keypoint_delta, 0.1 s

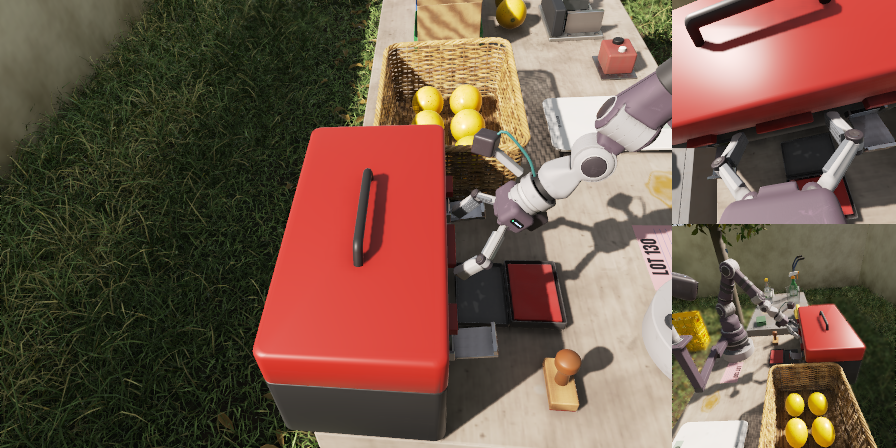R 90 500 449, -70 70 9, 13 0 99, 92. Camera 636, -9 70 70, 99 13 0

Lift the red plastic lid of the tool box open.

R499501500
